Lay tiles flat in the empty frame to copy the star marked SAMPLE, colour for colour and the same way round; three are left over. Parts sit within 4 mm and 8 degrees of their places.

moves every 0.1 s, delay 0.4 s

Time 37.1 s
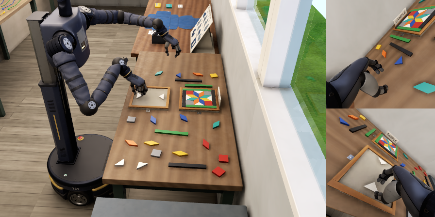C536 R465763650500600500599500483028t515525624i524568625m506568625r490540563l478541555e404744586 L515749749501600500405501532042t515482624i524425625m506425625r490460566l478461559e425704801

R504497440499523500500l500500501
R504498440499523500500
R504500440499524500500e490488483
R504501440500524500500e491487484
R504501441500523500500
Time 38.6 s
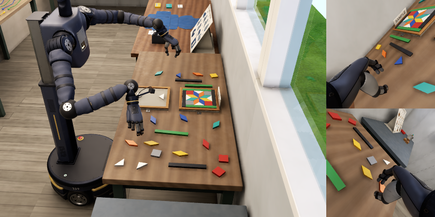C536 R471762556500600501513501401028t515525624i524568625m506568625r490540566l479539559e391731564 L515749749501600500405501531042t515482624i524425625m506425625r490460566l478461559e425704801

R504507451499519500500e525485502
R503506463499515499500
R502504475499510499500
R502503486499505500500
R502501492499503500500
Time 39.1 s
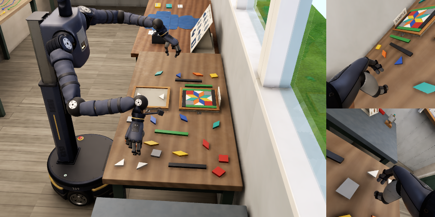C536 R473765525499600501472501404028t515525624i524568625m506568625r490540566l479539559e402726565 L515748749501600500405501531042t515482624i524425625m506425625r490460566l478461559e425704801

hold
hold
hold
hold
hold
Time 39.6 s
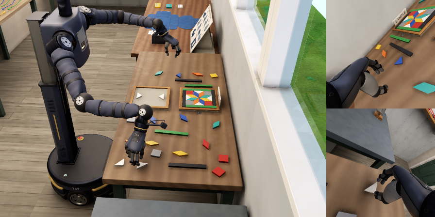C536 R474766515500600500458500409028t515525624i524568625m506568625r490540566l479539559e408723566 L515748749501600500405501531042t515482624i524425625m506425625r490460566l478461559e425704801

hold
R500504500t500492500i500508500m500508500
R501507501
R501508501m500507500
R501508501
R500509500
R500510500
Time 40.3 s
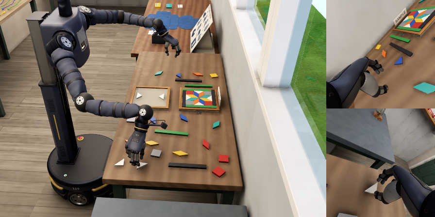C536 R474767515500600500458500409035t515522624i524572625m506572626r490540566l479539559e408723566 L515748749501600500405501532042t515482624i524425625m506425625r490460566l478461559e425704801

R500509500
R500508500
R500506500
R500504500
R500503500
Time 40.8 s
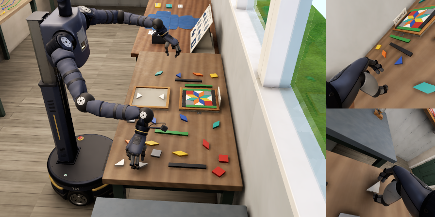C536 R474771515500600500458500409044t515518624i524576625m507576626r490540566l479539559e409724567 L515748749501600500405501532042t515482624i524425625m506425625r490460566l478461559e425704801

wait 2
Rt500506500i500495500m500495500
hold
Ri500495500
Rt500505500i500495500m500495500
Rt500505500i500495500m500495500
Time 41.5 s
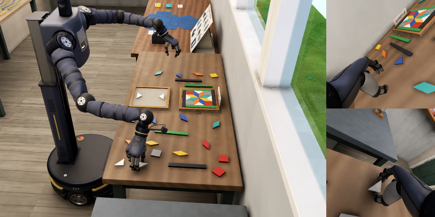C536 R474773515500600500458500409043t515518624i524576625m506576625r490540566l479539559e409725568 L515748749501600500405501532042t515482624i524425625m506425625r490460566l478461559e425704801

Ri500495500m500495500
R500504499t500501500i499500500m500495500
Rm500495500
Rm500494500
Rm500494500
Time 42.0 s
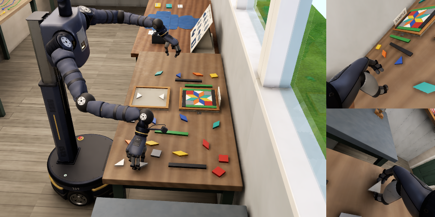C536 R474773516500600500458500409032t515522625i524568626m506568625r490540566l479539559e409725568 L515749749501600500405501531042t515482624i524425625m506425625r490460566l478461559e425704801

Rm500494500
Rm500494500
Rm500494500
Rm500493499
Rm500493499
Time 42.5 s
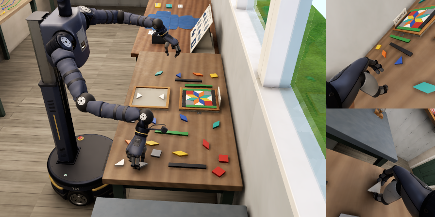C536 R474773515500600500458500409030t514520625i523569626m506562626r490540566l479539559e409725568 L515748749501600500405501532042t515482624i524425625m506425625r490460566l478461559e425704801

Rm500494500
Rt501504499i500498499m500499499
Rt501508499i500496499m500500499r500501499l500500499
Rr500500498l500500498
Rr500500497l500500497
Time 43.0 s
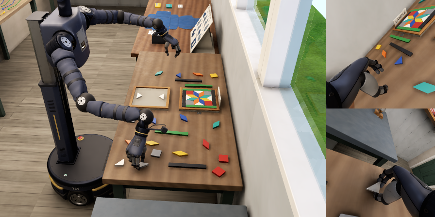C536 R474773515500600500458500409026t515521625i523569626m506554626r490540566l479539559e409725568 L515748749501600500405501532042t515482624i524425625m506425625r490460566l478461559e425704801

Rm500499500r500500497
hold
Rm500498499r499501498l500501499
R500499499
R500492499
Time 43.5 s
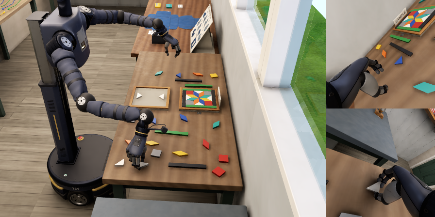C536 R474773516501600500458500409024t514523625i524569625m506555625r491540562l479539556e409725568 L515748749501600500405501531042t515482624i524425625m506425625r490460566l478461559e425704801

R500485503500498500500
R500481511500494500500
R501484524500488500500
R503490537500482500500
R504495548500477500500e476508493
R504497555500472500500
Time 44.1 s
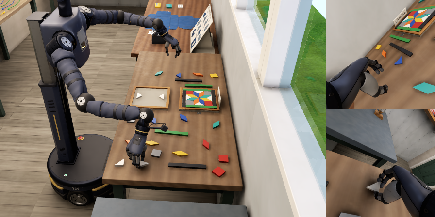C536 R474769517500600500460500408023t515524625i524569625m506554625r490541561l478540556e406724566 L515749749500600500405501532042t515482624i524425625m506425625r490460566l478461559e425704801

R504499560500470501500
R504499561501470501500
R504500561501470500500
R504500561501470500500e491502499
R505501561501469500500t499505499m500500501l501500499e496501500
